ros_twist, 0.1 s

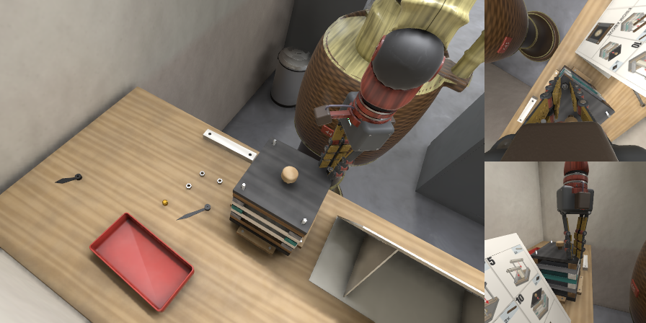R 409 61 196, -1 -1 -100, 72 70 -1, 20. Base. Camera 813 66 695, -48 -27 -83, -60 80 8

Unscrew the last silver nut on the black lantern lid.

twist: {linear: {x: 0.004, y: -0.005, z: 0.006}, angular: {x: 0.00, y: 0.01, z: -2.30}}
gripper: {position: 0.020}
cmd_vel: {linear: {x: 0.000, y: 0.000}, angular: {z: 0.00}}
